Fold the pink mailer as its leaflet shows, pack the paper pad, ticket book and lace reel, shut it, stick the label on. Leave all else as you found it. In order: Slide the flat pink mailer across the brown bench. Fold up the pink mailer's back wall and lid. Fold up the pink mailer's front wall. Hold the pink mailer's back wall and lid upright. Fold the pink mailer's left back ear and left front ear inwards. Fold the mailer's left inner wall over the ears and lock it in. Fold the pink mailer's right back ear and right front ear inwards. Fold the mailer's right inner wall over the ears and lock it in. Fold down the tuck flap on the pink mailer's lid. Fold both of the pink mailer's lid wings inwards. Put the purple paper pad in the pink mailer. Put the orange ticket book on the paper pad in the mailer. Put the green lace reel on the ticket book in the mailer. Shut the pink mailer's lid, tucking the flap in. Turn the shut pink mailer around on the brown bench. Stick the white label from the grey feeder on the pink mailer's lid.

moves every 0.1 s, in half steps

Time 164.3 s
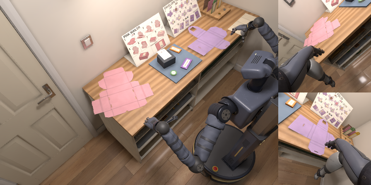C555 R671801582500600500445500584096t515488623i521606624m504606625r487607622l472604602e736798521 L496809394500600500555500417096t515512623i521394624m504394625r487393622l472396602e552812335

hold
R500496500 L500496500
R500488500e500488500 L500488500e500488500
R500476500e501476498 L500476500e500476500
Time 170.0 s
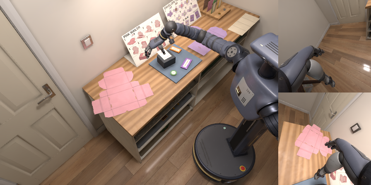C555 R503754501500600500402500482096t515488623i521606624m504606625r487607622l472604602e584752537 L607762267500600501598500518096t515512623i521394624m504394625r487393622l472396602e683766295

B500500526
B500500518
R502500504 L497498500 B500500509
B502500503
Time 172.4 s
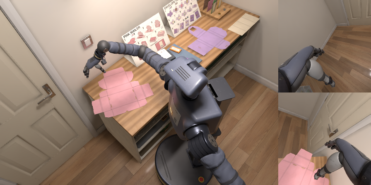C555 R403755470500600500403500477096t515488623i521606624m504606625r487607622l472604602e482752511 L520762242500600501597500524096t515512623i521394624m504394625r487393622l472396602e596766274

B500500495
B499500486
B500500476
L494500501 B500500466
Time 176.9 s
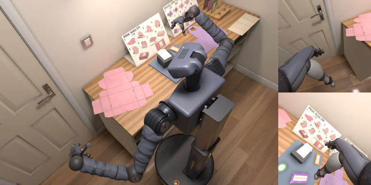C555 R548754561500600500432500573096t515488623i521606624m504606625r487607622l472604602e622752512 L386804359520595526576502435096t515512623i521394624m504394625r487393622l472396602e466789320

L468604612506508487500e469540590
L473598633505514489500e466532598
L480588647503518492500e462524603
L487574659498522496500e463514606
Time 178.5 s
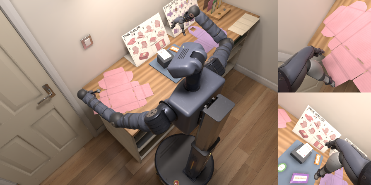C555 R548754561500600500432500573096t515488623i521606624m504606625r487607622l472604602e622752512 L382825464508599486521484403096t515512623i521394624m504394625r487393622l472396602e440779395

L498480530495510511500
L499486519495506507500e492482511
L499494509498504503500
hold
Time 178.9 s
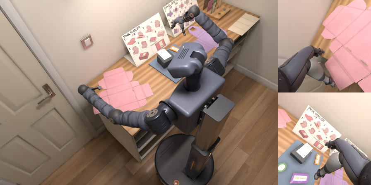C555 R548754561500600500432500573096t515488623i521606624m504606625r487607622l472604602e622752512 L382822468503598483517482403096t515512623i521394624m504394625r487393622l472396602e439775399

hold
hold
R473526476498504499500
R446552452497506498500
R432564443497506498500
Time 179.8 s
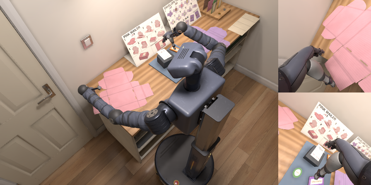C555 R528773544503600496438505578096t515488623i521606624m504606625r487607622l472604602e611764513 L382822468503598483517483403096t515512623i521394624m504394625r487393622l472396602e439775399

R436562445497508498500
R434562444497508498500
R435562443497508498500
R437562444496506499500
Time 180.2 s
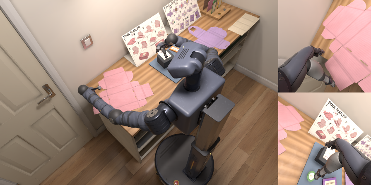C555 R514787531504600493443508582096t515488623i521606624m504606625r487607622l472604602e598773512 L382822468503598483517483403096t515512623i521394624m504394625r487393622l472396602e439775399

R437562444494506498500
R436564445495508497500
R436562445497508498500
R435562443497508498500
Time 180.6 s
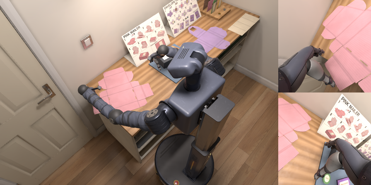C555 R500801519506599489448512584096t515488623i521606624m504606625r487607622l472604602e585782507 L382822468503598483517483403096t515512623i521394624m504394625r487393622l472396602e439775399

R435562443497508498500
R437562444497508498500
R436562445497508498500
R436562445497508498500
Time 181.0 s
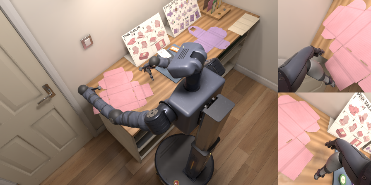C555 R487814507507599486453515587096t515488623i521606624m504606625r487607622l472604602e571789499 L382822468503598483517483403096t515512623i521394624m504394625r487393622l472396602e439775399

R441558449497506498500
R464536468
R489512488
hold
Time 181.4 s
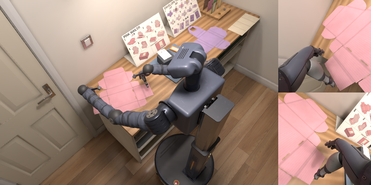C555 R478822500508598485456517588096t515488623i521606624m504606625r487607622l472604602e563792494 L381822468503599483517483403096t515512623i521394624m504394625r487393622l472396602e439775399

hold
hold
hold
R498540499e508506496 L503540502
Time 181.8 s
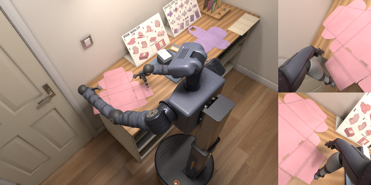C555 R478822500508599485456517588096t515488623i521606624m504606625r487607622l472604602e563792494 L382822468503599483517483403096t515512623i521394624m504394625r487393622l472396602e439775399

R498574499e514514488 L509572504499498502500
R498564499e509514487 L510564502
R497532500e503506492 L502532501
R500518497 L501520498
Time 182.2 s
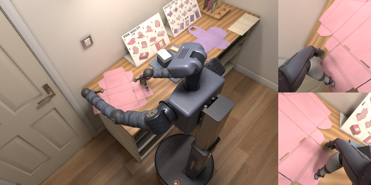C555 R478834500508598485456517588096t515488623i521606624m504606625r487607622l472604602e565795492 L383834468503598482518482403096t515512623i521394624m504394625r487393622l472396602e441777400

R499516494 L504514498
R495510487 L515510493
R492502480500502500500 L521504488
R493502483 L514500490
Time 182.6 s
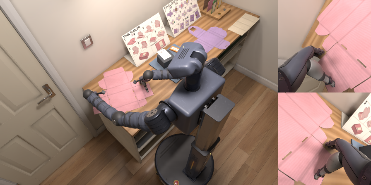C555 R477836497508599485456517588096t515488623i521606624m504607625r487607622l472604602e564796490 L386836467503598483518483403096t515512623i521394624m504393625r487393622l472396602e443780397

hold
L500500500
hold
Rm501499501 B499500500
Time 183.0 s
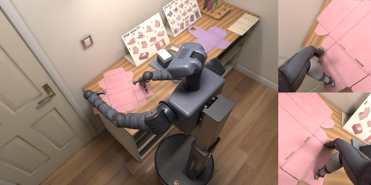C555 R476836496507599485457517589096t515488623i521606624m504607625r487607622l472604602e564796490 L386836467503598483518482403096t515512623i521394624m504394625r487393622l472396602e443781397

B490500500
B475500499
Rm501497501 B461500499
Rm500494501 B454500500
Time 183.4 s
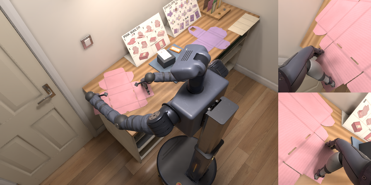C555 R482836491507599485457516589096t515488623i521606624m505611625r487607622l472604602e570796483 L391836461503599483518483403096t515512623i521394624m503391625r487393622l472396602e449781390

R511500491m499493501 Lm501503501 B457500500
Rm499494501 Lm501503501 B468500500
Rm499499500 Lm500501500 B485500500
Rm500501500
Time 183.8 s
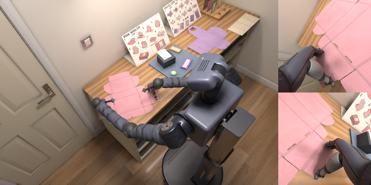C555 R493835478507599485457516589096t515488623i521606624m504604626r487607622l472604602e580796473 L403835449502599483518483403096t515512623i521394624m504395626r487393622l472396602e459781380

Rm500502500 Lm500499500
Rm501505500
Rm501508500 Lm499496500
Rm501509499 Lm499496500
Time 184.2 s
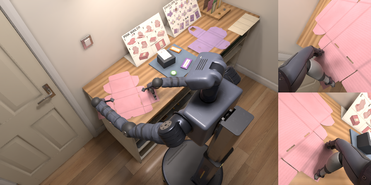C555 R492835479507599485457516589096t515488623i521606624m504602626r487607622l472604602e580796473 L402835450502599483518483403096t515512623i521394624m504395626r487393622l472396602e459781380

Rm500508499 Lm499497499
Rm500508499 Lm499497499
hold
Lm500496500
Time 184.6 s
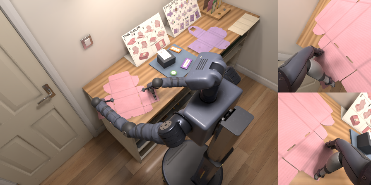C555 R492835479507599485457516589096t515488623i521606624m504606625r487607622l472604602e580796473 L402836450503599483518483403096t515512623i521394624m504394625r487393622l472396602e459781380

R499502502500500500500m500506499 L499502502500500500500
R495504507498500499500 L496504502
R496506509497498498500m500501500 L496506502498500499500
R513504509498492499500m500496501 L519506487498494499500m499498500
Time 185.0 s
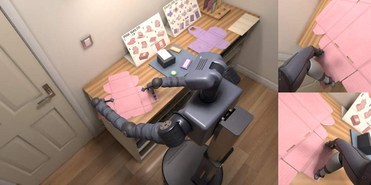C555 R492836480508599485456517588096t515488623i521606624m504611624r487607622l472604602e579795473 L401836450502599484518484403096t515512623i521394624m505393625r487393622l472396602e459781380

R537502506500486500500m500495501 L550506467498488499500
R551502507500484500500m500495501 L571506454498484499500
R555502505498484499500 L576506453497484498500m501504501
R553502505498484499500m500497500 L577504456497484498500m501505501
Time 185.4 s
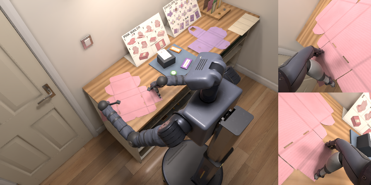C555 R501836482509599486447517583096t515488623i521606624m504607625r487607622l472604602e590795476 L414836443504599485528484405096t515512623i521394624m503389624r487393622l472396602e467794367

R550502506498484499500m499497500 L576506458497484498500m502505501
R547502506498484499500 L576506458497484498500m502505501
R548502504498486499500 L577504456497484498500
R548502504498486499500 L580504456498484496500m502505502
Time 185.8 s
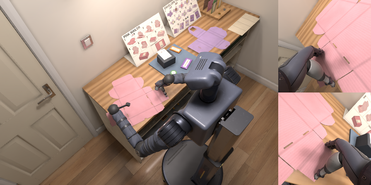C555 R512836483511599487438517576096t515488623i521606624m504606625r487607622l472604602e602793479 L430836434505599485539484409096t515512623i521394624m504392625r487393622l472396602e478803355

R548502504500484500500 L579506457498484496500
R547502503500484500500m500499501 L580506458497486498500m501504501
R545502502498484499500 L582506460497486498500
R545502502498484499500e550472515 L583506458497484498500m501505501e568520462
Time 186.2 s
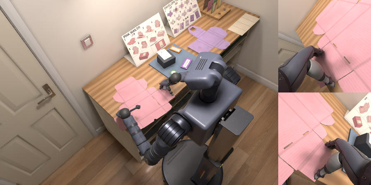C555 R522836484512599489429517568096t515488623i521606624m503606625r487607622l472604602e614790481 L446836425507599487550485415096t515512623i521394624m504393625r487393622l472396602e490809345

R545502502498484499500m501499500 L582506460496484495500e570516466
R536502501498488499500 L569506468496488495500
R526500501498492499500 L550504477497492498500
R511486505 L524490487497496498500
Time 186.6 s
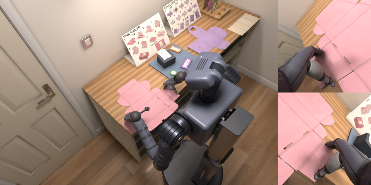C555 R530836484513599490423517561096t515488623i521606624m504606625r487607622l472604602e623784483 L460836419509599487558484420096t515512623i521394624m504394625r487393622l472396602e503811338

R500470510498498499500 L501474498
R496474509m500501500 L493474503m500499500
L496488502m499497499
R500498500
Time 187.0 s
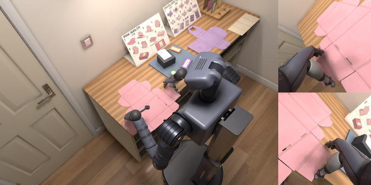C555 R530832486514598489422518560096t515488623i521606624m504606625r487607622l472604602e623782485 L460832418510599486558483420096t515512623i521394624m505395626r487393622l472396602e501811340

R500498500
hold
hold
hold
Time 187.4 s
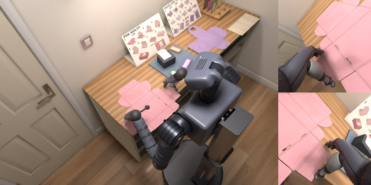C555 R530831486514598489422518560096t515488623i521606624m504606625r487607622l472604602e623782485 L460832418510598486558483420096t515512623i521394624m504394625r487393622l472396602e501811340

R499502502
hold
R500500500
hold
hold
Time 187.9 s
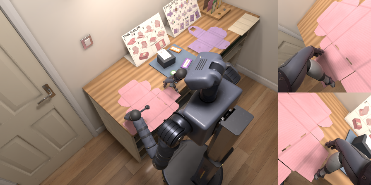C555 R529832486514598489422518560096t515488623i521606624m504606625r487607622l472604602e623782485 L460832418510598486558483420096t515512623i521394624m504394625r487393622l472396602e501811340

R481504499502506501500 L479502502500502500500
R467510499502512501500 L458504507501504498500
R472514498 L447506509501506498500
R488516499 L451508507500506500500
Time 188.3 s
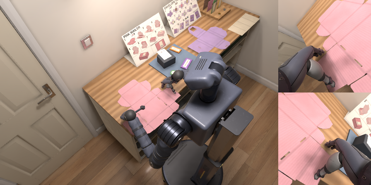C555 R524834486513599489426517565096t515488623i521606624m504606625r487607622l472604602e618786484 L451833420510598486555482418096t515512623i521394624m504394625r487393622l472396602e496810342

R498518499 L471510504
R502516497 L493514503500502500500
R501510488 L502516501
R501506481 L504516501
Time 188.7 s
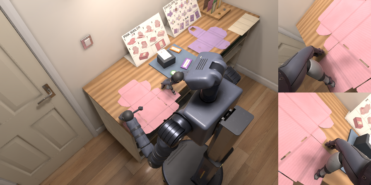C555 R524836485512599489426516565096t515488623i521606624m504607625r487607622l472604602e617787483 L449836420510598485554482418096t515512623i521394624m504394625r487393622l472396602e494809342

R507504483 L510512500
R513504492498496499500 L519504497
R518504503498494499500 L529504493500498500500
R520504507498494499500m500496501 L532504493498496499500
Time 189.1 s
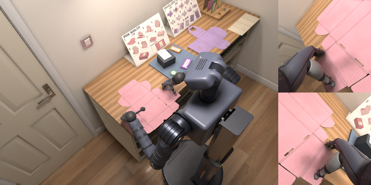C555 R527836483512599490424516563096t515488623i521606624m505609625r487607622l472604602e620786482 L453836420509599486555484418096t515512623i521394624m503392625r487393622l472396602e497810340

R519504508500496497500m499496501 L531502495498496499500
R515500510500496497500m499496501 L529502496498496499500
R508484513 L527504497498496499500
R502466514m499498501 L524500497500494497500m501502501
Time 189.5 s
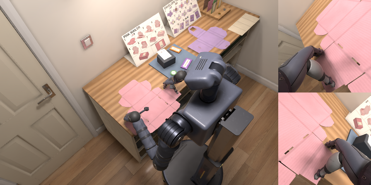C555 R529834486513599490422516561096t515488623i521606624m504605626r487607622l472604602e623784484 L459836419510599487558484420096t515512623i521394624m504393625r487393622l472396602e501811339

R499472509m500501500 L511482498
R499488504 L497466500498500499500
L492472501
L494490501m500499499
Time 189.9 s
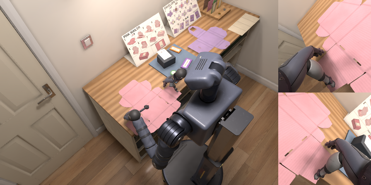C555 R529831487513599490422517561096t515488623i521606624m504606626r487607622l472604602e622783485 L459832419510598486558483420096t515512623i521394624m505395626r487393622l472396602e500811341

hold
hold
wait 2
Lt505497501i500498499
Lt533476502i501491496m500493499r500497499
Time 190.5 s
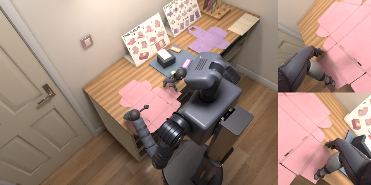C555 R529831487513599490422517561096t515488623i521606624m504606626r487607622l472604602e622783485 L459831419510598486558482420096t519510624i521394624m505393625r487393622l472396602e500811341

Lt556446489i503475486m500476494r499488496l498496497
Lt552421469i505465476m500462484r497476488l494493495
Lt514414454i505472477m500465480r496473484l491487489
Lt486437463i503486486m500483488l491485486
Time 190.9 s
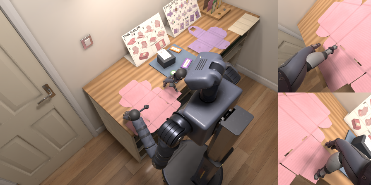C555 R529831487513599490422517561096t515488623i521606624m504606626r487607622l472604602e622783485 L459831419510598486558482421047t576418588i526361602m504352607r484365608l465388597e500811341

Lt479467480m500492493r498490492l494489489
Lt490489493m500496496r499492492
Lt492495498i500497496r499494493l498496496
Rt505503501i500502499m500501500 Ll498495494
